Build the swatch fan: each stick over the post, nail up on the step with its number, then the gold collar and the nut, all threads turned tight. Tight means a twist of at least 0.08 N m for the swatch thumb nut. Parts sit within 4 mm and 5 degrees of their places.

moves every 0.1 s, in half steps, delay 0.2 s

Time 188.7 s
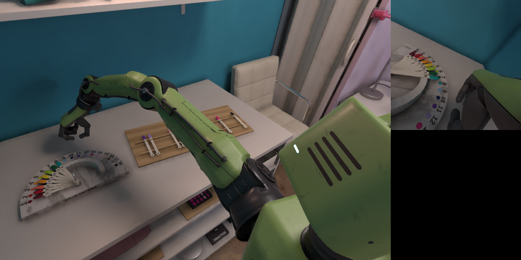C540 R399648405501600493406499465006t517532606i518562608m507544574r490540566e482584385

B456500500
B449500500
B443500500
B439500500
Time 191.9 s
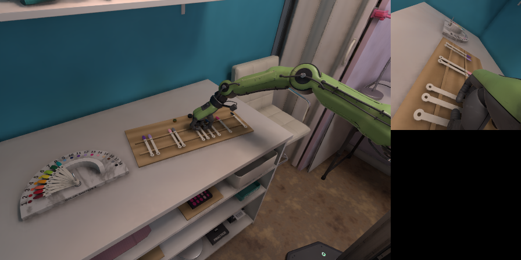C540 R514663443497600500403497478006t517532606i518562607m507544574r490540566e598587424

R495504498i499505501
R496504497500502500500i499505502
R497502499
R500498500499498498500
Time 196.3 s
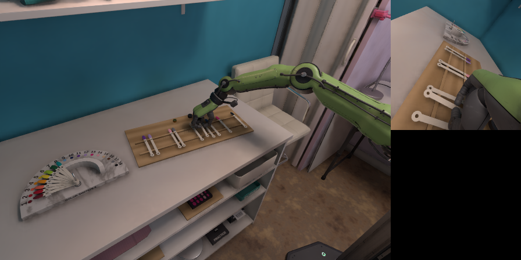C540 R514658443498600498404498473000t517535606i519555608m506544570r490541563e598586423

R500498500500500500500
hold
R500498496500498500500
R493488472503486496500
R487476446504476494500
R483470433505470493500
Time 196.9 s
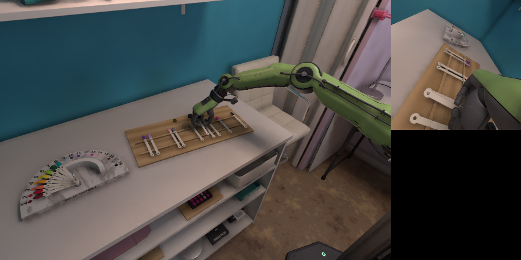C540 R514657442499600497404498471000t517535606i519555608m506544570r490541563e598585422

R485468432505468493500
R487468431505468493500e475472466
R489468430507470492500
R490466429508470494500
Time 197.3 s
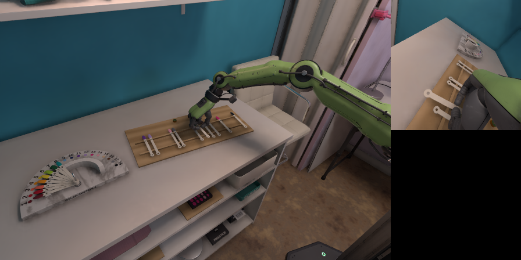C540 R511651428504600502413504451000t517535606i519555608m506544570r490541563e592580415

R493470435506472495500
R495480458503482496500
hold
R502500499
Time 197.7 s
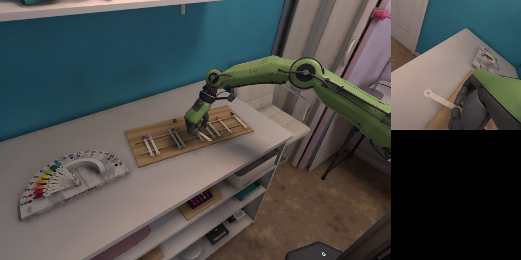C540 R509644415507599509425511434000t517535606i519555608m506544570r490541563e588575408

R501500502500500500500
hold
hold
B505500500
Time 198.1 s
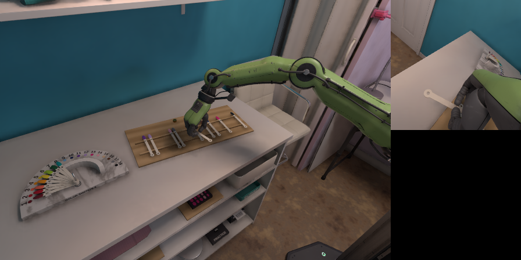C540 R509644414507599509426511433000t517535606i519555608m506544570r490541563e588575408

B513500500
B522500500
B531500500
B539500500
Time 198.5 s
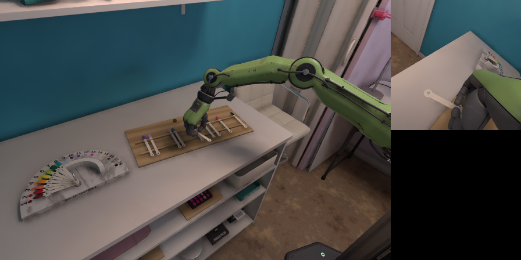C540 R506644413507599509426511433000t517535606i519555608m506544570r490541563e583575407

B547500500
B553500500
B559500501
B564500501
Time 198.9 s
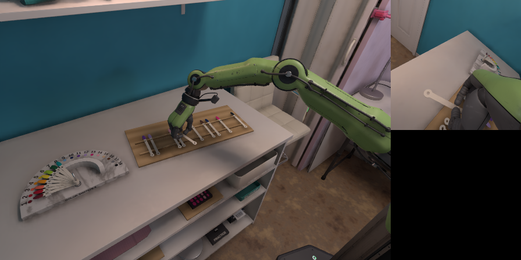C540 R490644408507599509426511433000t517535606i519555608m506544570r490541563e565575401

B568500500
B570500500
B572500500
B572500500
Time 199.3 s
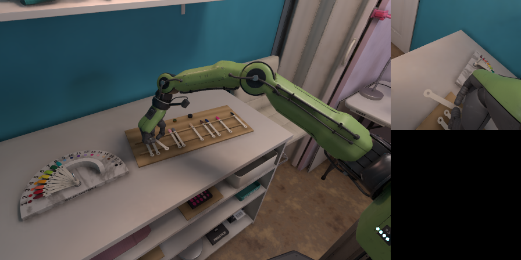C540 R467644400507599509426511433000t517535606i519555608m506544570r490541563e545575394

B570500500
B567500501
B563500501
B559500500
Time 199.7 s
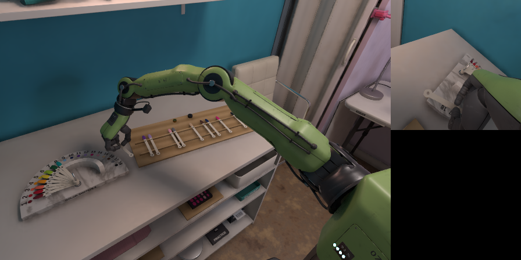C540 R434644389507599509426512433000t517535606i519555608m506544570r490541563e509575382

B553500500
B547500500
B538500500
B530500500
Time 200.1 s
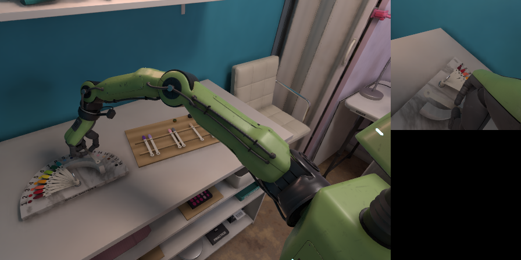C540 R411644381507599509426512433000t517535606i519555608m506544570r490541563e487575375

B521500500
B513500500
hold
hold
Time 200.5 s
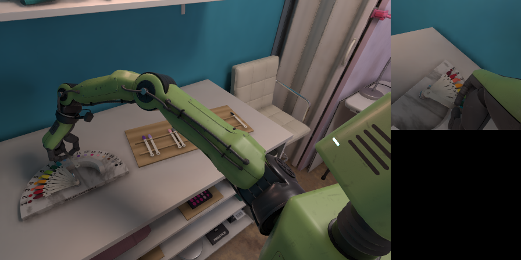C540 R399644378507599509426512433000t517535606i519555608m506544570r490541563e478575372

hold
hold
hold
hold
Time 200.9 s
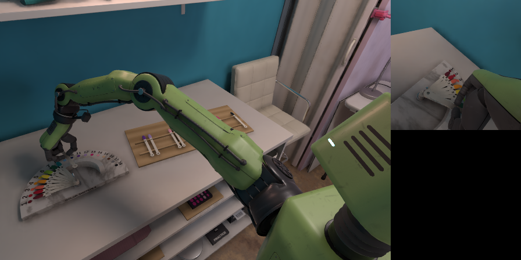C540 R399644378507599509426511433000t517535606i519555608m506544570r490541563e478575372

hold
R500506487498502501500
R498514477496504502500
R497516479498504501500
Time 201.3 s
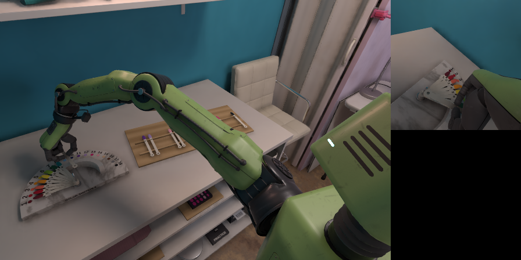C540 R399644377507599509426511433000t517535606i519555608m506544570r490541563e478574372

R497510490500504500500
R499506498
hold
hold
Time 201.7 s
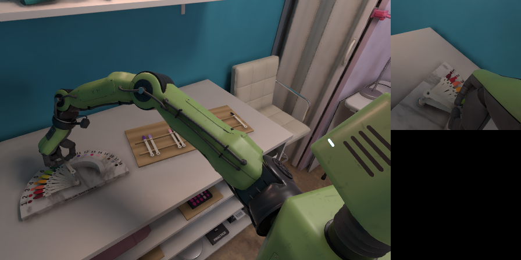C540 R399647374507599508424510435000t517535606i519555608m506544570r490541563e478574372

hold
R499502498
R499504498500502500500
R499504498
R499504498501502502500
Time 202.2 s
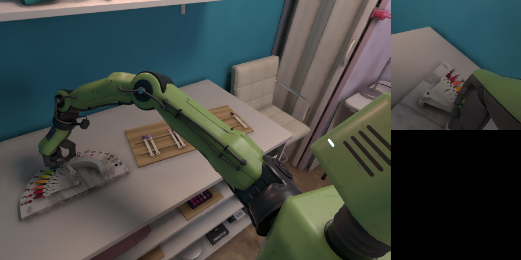C540 R399647374507599508424510436000t517535606i519555608m506544570r490541563e478574372

R499506498
R500506500
R501506502
R501506502500502500500
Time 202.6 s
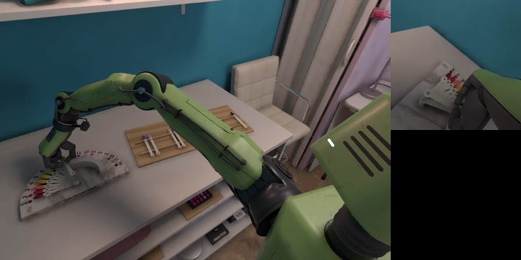C540 R398648374506599508423510437000t517535606i519555608m506544570r490541563e478574372

R500504500
hold
hold
R502508499498504501500
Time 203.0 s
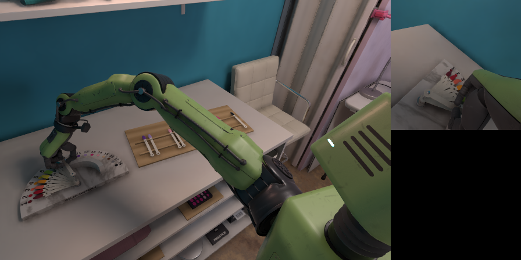C540 R398650374506599508423510437000t517535606i519555608m506544570r490541563e478575372

R503518501496510502500
R504524503496512502500
R504522503496512502500
R502520504497510504500
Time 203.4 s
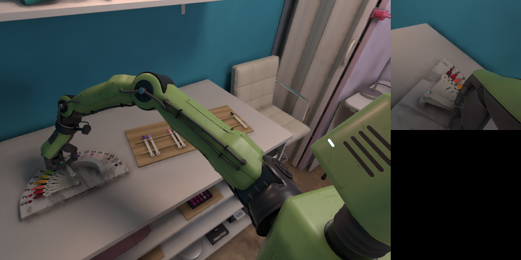C540 R399652374506600506420508441000t517535606i519555608m506544570r490541563e479575373

R501516502499508503500
hold
hold
hold
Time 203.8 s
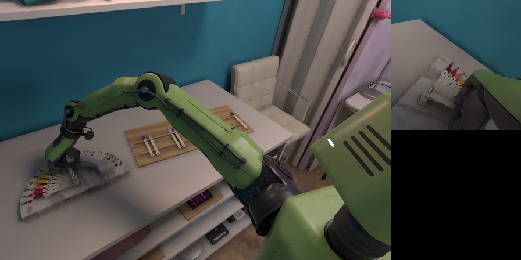C540 R399656375505600504416506446000t517535606i519555608m506544570r490541563e480576375

hold
Rt500500499i500499500
Rt500498500i500502500
Rt500497501i500503500
Rt500496501i499505500
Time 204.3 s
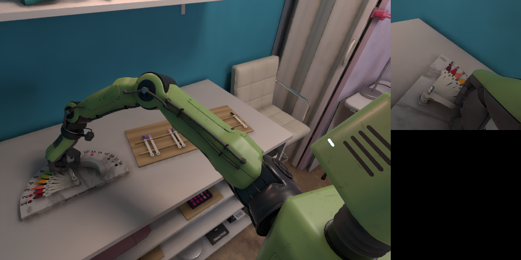C540 R399656375505600504416506446000t517535606i519555608m506544570r490541563e480576375

Rt500498500i499506500m500500501r500500501
Ri499504500m500500502r500499502
Rr500499503
Rt500501500m500500502
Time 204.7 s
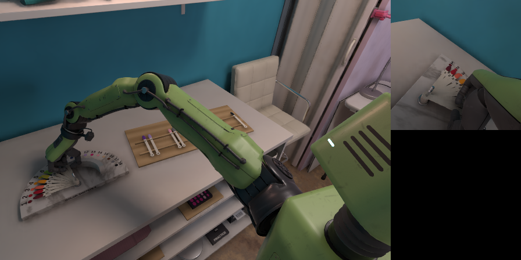C540 R399656375505600504416506446006t517531607i518561608m506544571r490541563e480576375

Rm500500502
R500498500
R500494500
R500482500497498499500
R502464499496494500500
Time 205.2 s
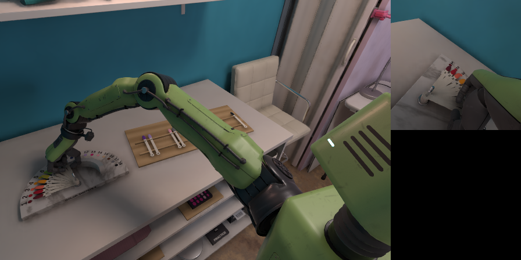C540 R399656375505600504416506446006t517532607i518562608m507543574r490540566e480576375

R501452515494496501500
R501446544491504504500
R508462567491512504500
R514490580495516503500
